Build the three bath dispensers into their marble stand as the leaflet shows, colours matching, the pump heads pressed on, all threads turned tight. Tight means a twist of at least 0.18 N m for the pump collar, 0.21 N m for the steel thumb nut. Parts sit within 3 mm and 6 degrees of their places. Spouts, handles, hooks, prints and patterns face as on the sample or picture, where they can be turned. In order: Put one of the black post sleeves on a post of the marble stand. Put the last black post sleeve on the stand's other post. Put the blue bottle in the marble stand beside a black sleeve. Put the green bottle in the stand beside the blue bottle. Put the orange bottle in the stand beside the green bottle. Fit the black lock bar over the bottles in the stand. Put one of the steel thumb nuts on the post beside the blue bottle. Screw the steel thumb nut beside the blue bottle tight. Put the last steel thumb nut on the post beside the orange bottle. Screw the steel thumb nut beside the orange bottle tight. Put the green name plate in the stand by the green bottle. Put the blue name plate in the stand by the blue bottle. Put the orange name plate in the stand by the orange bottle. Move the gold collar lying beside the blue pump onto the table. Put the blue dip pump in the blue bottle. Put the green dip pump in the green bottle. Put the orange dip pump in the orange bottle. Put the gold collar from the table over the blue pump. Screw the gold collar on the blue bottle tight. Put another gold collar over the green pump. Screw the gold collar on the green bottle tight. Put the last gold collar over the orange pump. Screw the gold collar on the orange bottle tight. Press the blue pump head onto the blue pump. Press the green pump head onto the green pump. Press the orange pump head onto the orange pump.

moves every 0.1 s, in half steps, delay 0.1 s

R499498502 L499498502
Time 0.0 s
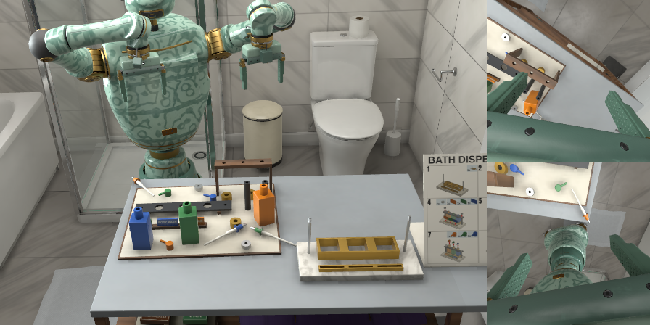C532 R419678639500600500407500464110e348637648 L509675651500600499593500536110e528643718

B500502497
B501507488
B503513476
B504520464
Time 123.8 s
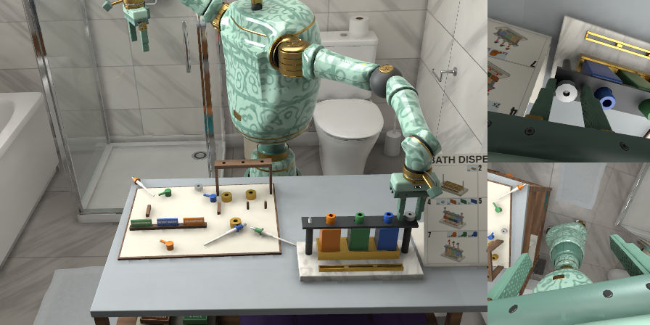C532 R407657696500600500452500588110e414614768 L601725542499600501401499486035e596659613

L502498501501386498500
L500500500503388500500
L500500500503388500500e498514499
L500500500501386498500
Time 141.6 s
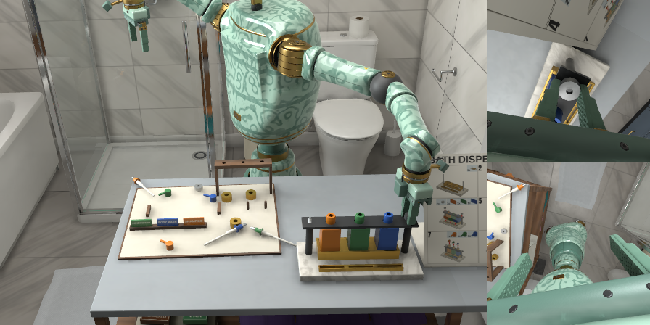C532 R407657696500600500452500588110e414614768 L600726542499600500515500401025e596663614

L501498498497614500500
L501498498497614500494
L501498496497614500500
L499498494497614500500e498494496
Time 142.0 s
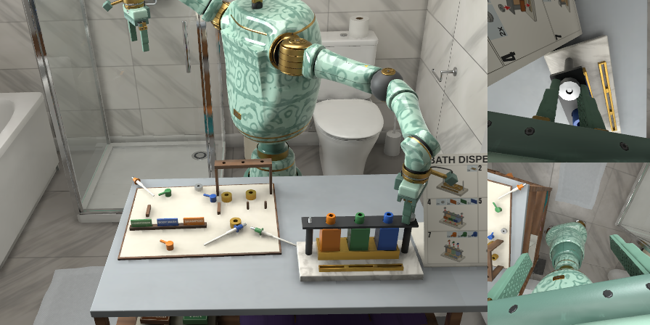C532 R407657697500600500452500588110e414614768 L601726543498600501441500420025e596661614

L499498494497616500500
L497498493496616502500
L496498492496616502500
L494498491496614502500e498498499
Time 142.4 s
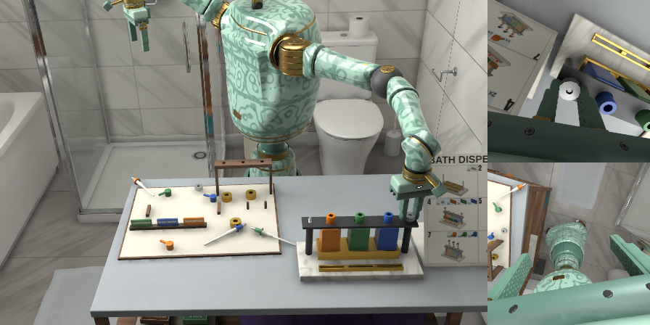C532 R408657697500600500452500588110e414614768 L601726543499600501401499490025e596659613

L493498493496616502500
L491498491497616505500
L490498493497616505500
L489498495498614503500e498496499
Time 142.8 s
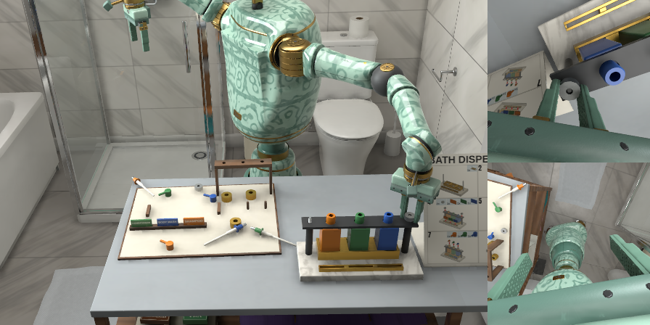C532 R408657696500600500452500588110e414614768 L602726543500600501419499558025e596657613

L487498494498614503500e498500499
L486498495498616503500e498498499
L487498498498616503500e498494499
L486498500498616503500e500494500
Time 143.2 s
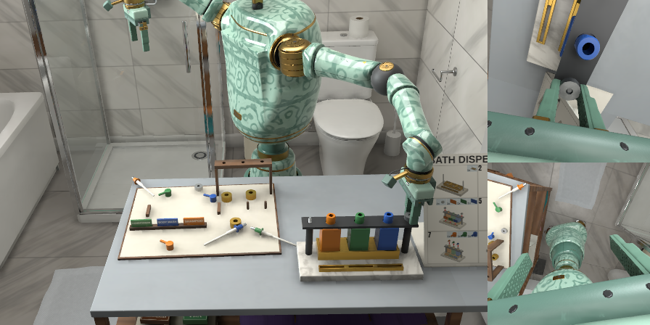C532 R408657696500600500452500588110e414614768 L602726542500600501498499600025e596656613

L486498500499608504500e498498499
L486498502499570504500
L486498502500528503500
hold
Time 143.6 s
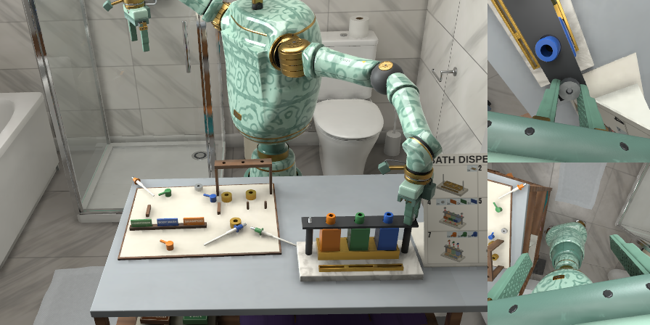C532 R408657696500600500452500588110e414614768 L602726541500600500563500578025e595655612

hold
L499498502500500500500
hold
hold
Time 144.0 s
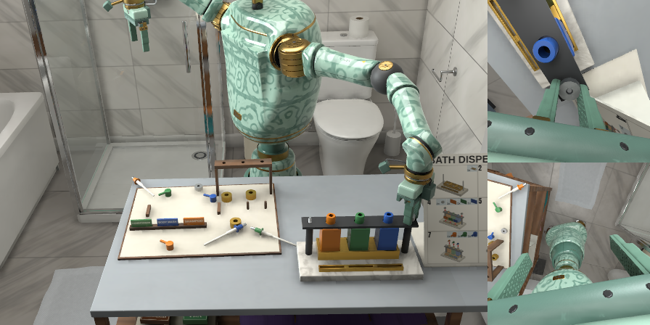C532 R408657696500600500452500588110e414614768 L602726541500600500565500576025e595655612

L496498502
L500498500
hold
hold
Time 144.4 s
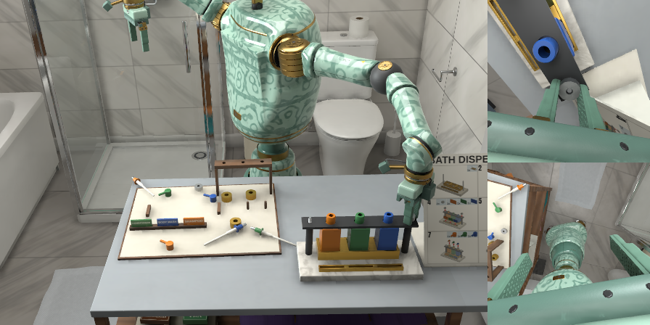C532 R407657696500600500453500588110e414614768 L602726541500600500565500576025e595655612

hold
hold
hold
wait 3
L493498503500454503510
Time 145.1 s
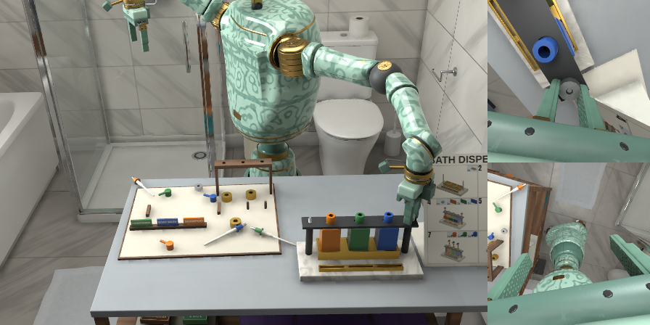C532 R407657696500600500452500588110e414614768 L602726541500600500565500576025e595655612

L488498504502406504500
L490498503502384501500e503508500
L496498502503384500500e502508501
L499500502503382500500
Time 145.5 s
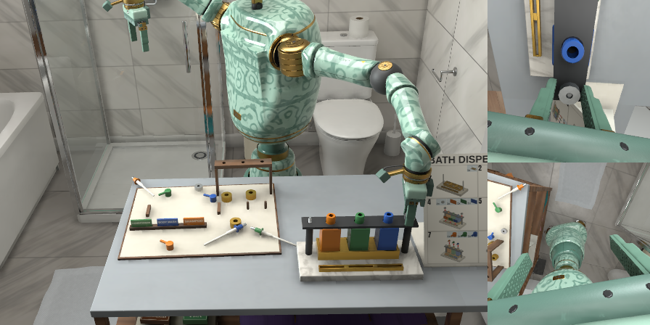C532 R407657696500600500452500588110e414614768 L600726542499600500506500600035e595656612

L502500501501382498500e502506501
L502500501501382498500
L500498500500382500500
L500498500500384500500e503510502
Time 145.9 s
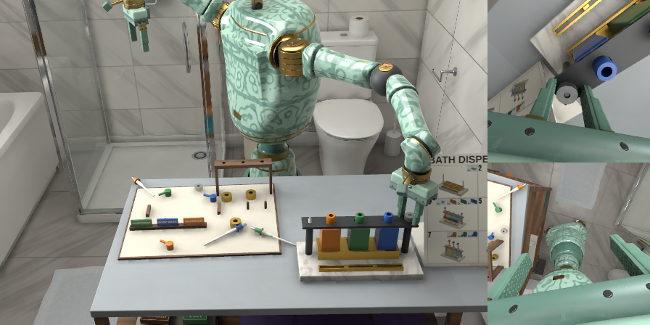C532 R407657696500600500452500588110e414614768 L601726542499600501428499569035e595657613

L500500500501384498500
L500500500503384500500
L499500502503382500500e500510500
L499498502500382500500
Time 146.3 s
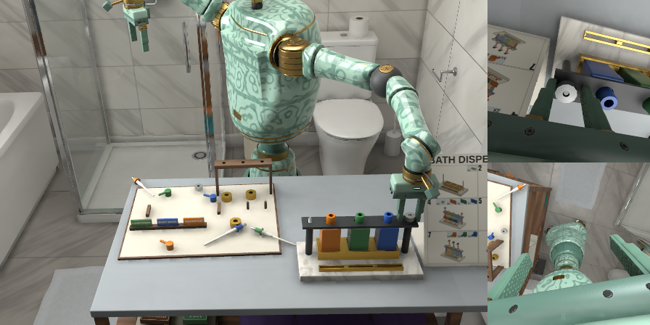C532 R407657696500600500452500588110e414614768 L601726542498600501400499491035e595658613

L502500501501382498500
L502500501501384498500e501514498
L500500500501400498486
L500498500500476500500
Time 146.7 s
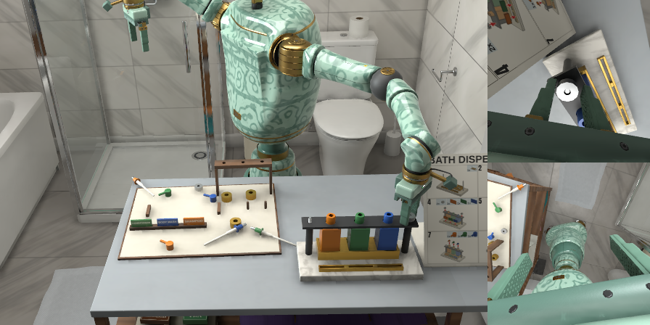C532 R407657696500600500452500588110e414614768 L601726542499600501434500425035e596661613

L497498498499560502500
L497498498499602502500
L497498498499610502494e497492500
L497498498497612500500
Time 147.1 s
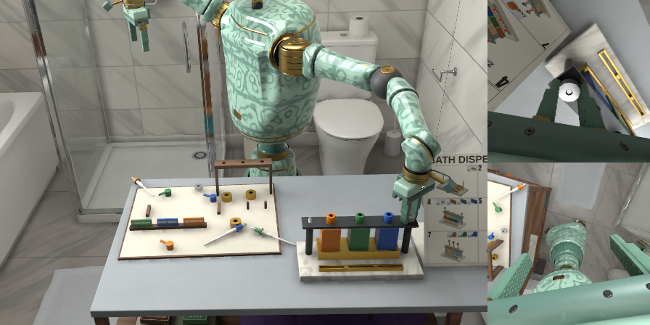C532 R407657696500600500452500588110e414614768 L601726542499600501415500447025e596660613

L495498497496612502500
L495498497498612503500e498494499
L493498495498610503500
L493498495498612503500
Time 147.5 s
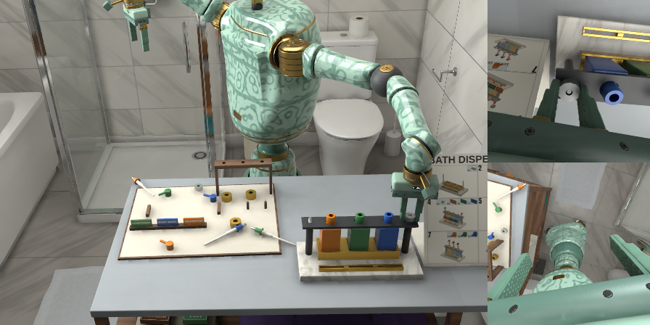C532 R408657696500600500452500588110e414614768 L602726543500600501403499524025e596658613

L492498497498614503500e500494500
L491498496498614503500e500498500
L491498496499612504500e497500500
L490498497499612504500
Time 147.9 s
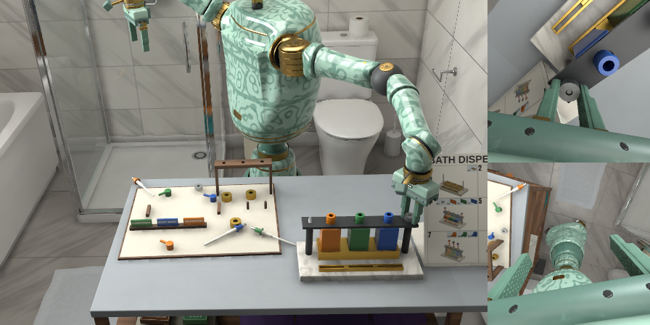C532 R408657696500600500452500588110e414614768 L602726542500600501449499586025e596657613

L490498497499612504500
L488498499499612504500
L488498499499610504500e498498499
L490498500499590504500
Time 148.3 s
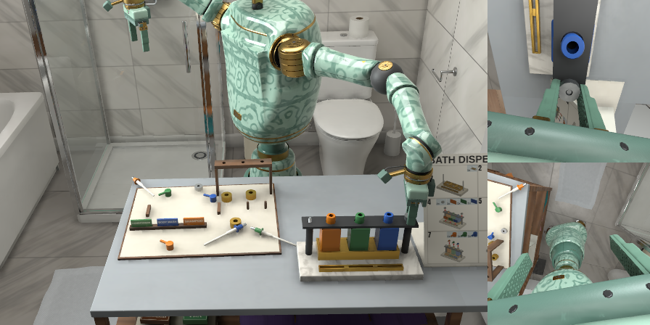C532 R408657696500600500452500588110e414614768 L602726542500600500526500597025e595655612

L489498502500566503500
L489498502500540503500
L489496502500524503500
L489496502500514503500
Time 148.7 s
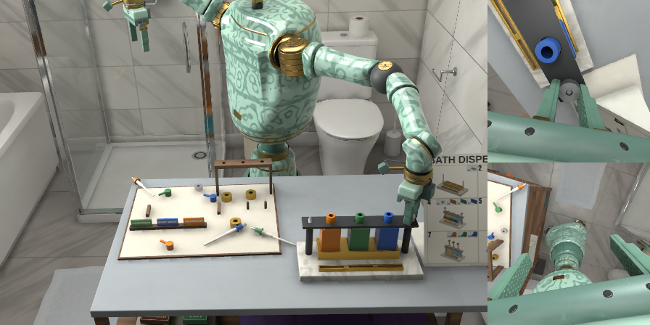C532 R408657696500600500452500588110e414614768 L602726542500600500562500579025e595655612

hold
hold
L490496503500508503490
L490496503500512503500
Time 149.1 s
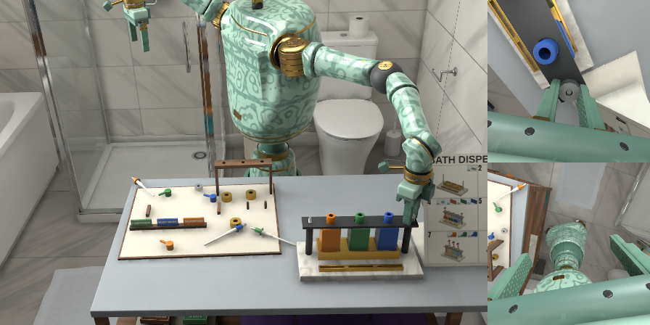C532 R408657696500600500452500588110e414614768 L602726542499600500565500576025e595655612

hold
hold
hold
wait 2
L490496503500516503500
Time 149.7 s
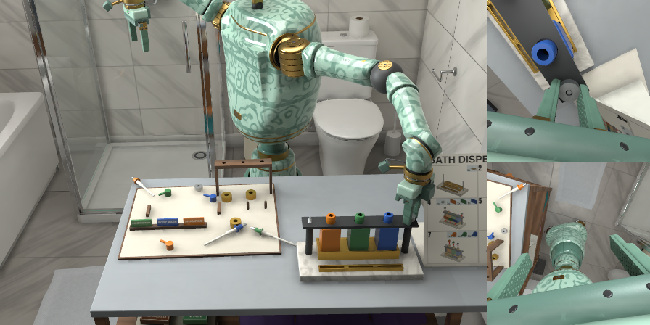C532 R408657696500600500452500588110e414614768 L602726542499600500567500574025e595655612

L490496503500528503500
L490496503500522503500
L490496503500512503500
hold
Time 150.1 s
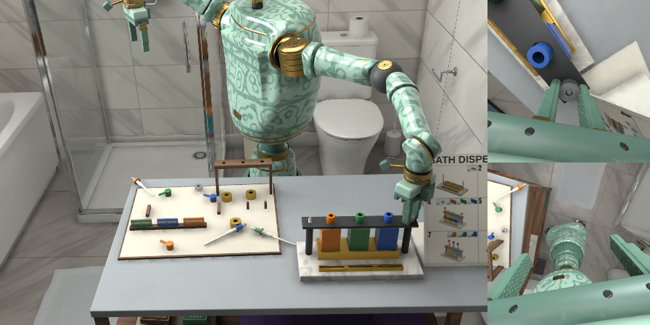C532 R408657696500600500452500588110e414614768 L602726542499600500575500566025e595654612

hold
L499498502500500500500
hold
hold
hold
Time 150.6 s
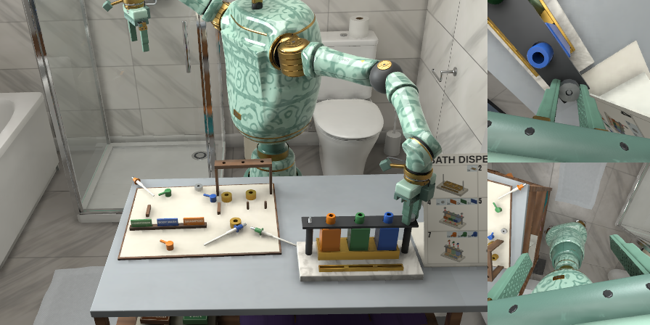C532 R407657696500600500453500588110e414614768 L602726542499600500575500566025e595655612

L500498500500500500500
hold
hold
hold
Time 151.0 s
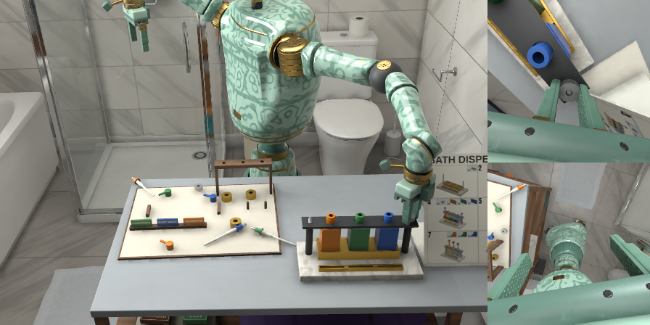C532 R407657696500600500453500588110e414614768 L602726542499600500575500567025e595655612

L502498501500500500511
hold
hold
hold
L499496502500502500500
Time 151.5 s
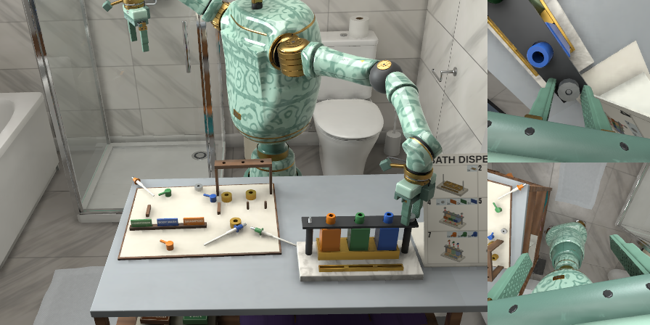C532 R407657696500600500452500588110e414614768 L602726542499600500575500567036e595654612

L494482501499506502500
L488464504
L476448513
L461440524502498501507
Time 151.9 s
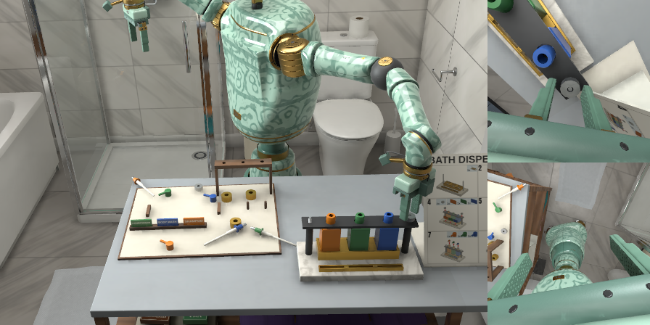C532 R407657696500600500452500588110e414614768 L600721542499600500576501565036e595652613

L439450538502494501500e523472536
L417468551502492501500e525480540
L408484557500492500500e522488538
L401494560500492500500e516494529
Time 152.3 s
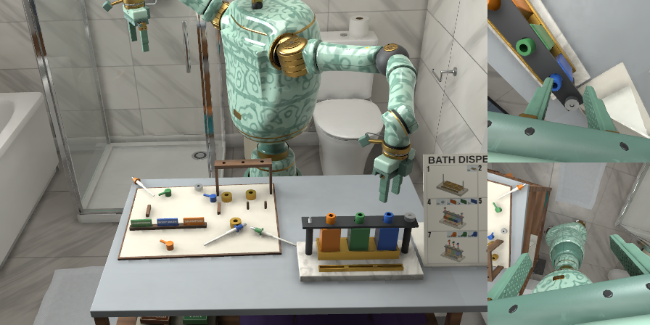C532 R407657696500600500452500588110e414614768 L586712551499600500574501568043e600646620

L401500560502492501500e512500518
L401502560502492501500e507502510
L401502560502492501500e502506501
L398502560502492501500e497510493
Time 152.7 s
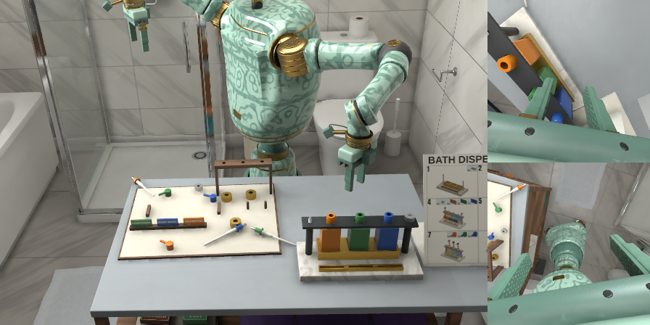C532 R407657696500600500452500588110e414613768 L565711563500600500570500572043e603645625

L398502560500492503500e493512485
L398502560500492503500e489512477
L401500560502492501500e482514467
L400502561502492501500e473516459
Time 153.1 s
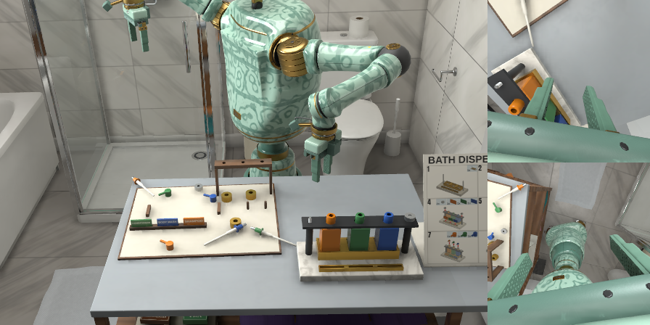C532 R407657696500600500452500588110e414613768 L545712576499600499565501576043e602647622

L398502560502492501500e469520451
L399500559502492501500e456520442
L401500560502492501500e445518436
L400502561502492501500e437520433
